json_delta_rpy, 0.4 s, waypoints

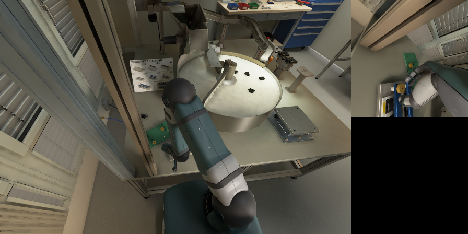R 408 163 73, 29 -25 -92, 59 81 -3, 36, tips 15 21 124, 24 72 125, 6 73 125. Base. Camera 15 167 919, 62 -5 -79, -8 -100 0

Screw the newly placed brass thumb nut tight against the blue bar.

{"arm": {"position": {"x": 0.8, "y": 0.8, "z": -1.6}, "rotation": {"roll": 0.7, "pitch": -2.7, "yaw": 0.6}, "thumb": {"thumb_x": 0.1, "thumb_y": -0.1, "thumb_z": 0.0}}}
